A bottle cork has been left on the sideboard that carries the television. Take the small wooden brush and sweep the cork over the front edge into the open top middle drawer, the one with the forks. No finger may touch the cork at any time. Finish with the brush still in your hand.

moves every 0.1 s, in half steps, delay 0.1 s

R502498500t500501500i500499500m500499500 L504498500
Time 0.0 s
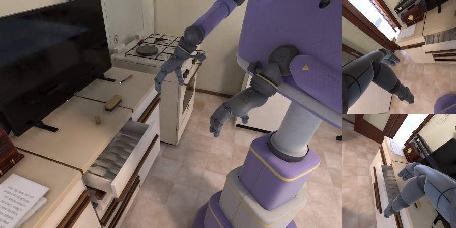C539 R502599427500600499410500456082t517489604i526592607m507592607e568528491 L544588355500600500590500544083t517511604i526408607m507408607e610546304

R491504509500506500500t500504501i500495500m500495500
R470512523500516500500
R453520535500526500500t500504501i500499500m500499500
R442526544502532500500t500508502i500497501m500499501
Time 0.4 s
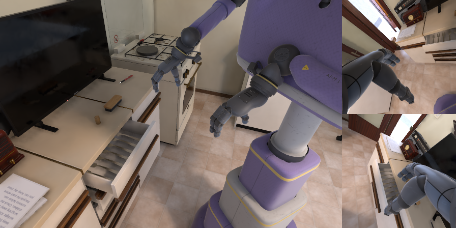C539 R496602431501600499406500466079t517493605i526588607m507588607e567530489 L544588355500600500590500544083t517511604i526408607m507408607e610546304

R437528549502534502500t500502500i500498500m500498500
R437528549500534502500
R439528549500534500500
R439528549502534500500t500498500
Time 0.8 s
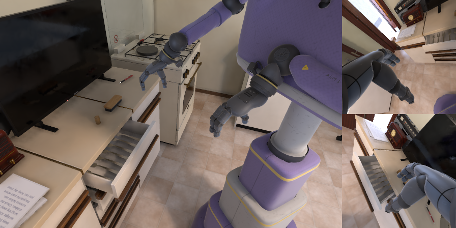C539 R482609442500600499400500491075t517495605i526586607m507586607e564535482 L544588355500600500590500544083t517511604i526408607m507408607e610546304

R437528549502534500500
R435530549502534502500 L502498498
R437528547500534502500
R440526545500534502500
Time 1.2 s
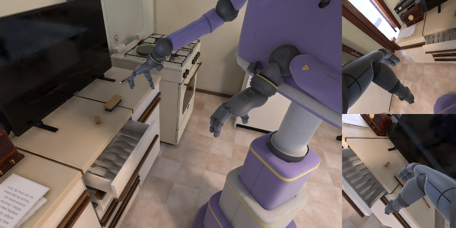C539 R467616453500600500401500517076t517494606i526586607m507586607e555539471 L544588355500600500590500544083t517511604i526408607m507408607e610546304

R450522540502528500500
R461518530502522500500
R476510519502514500500
hold
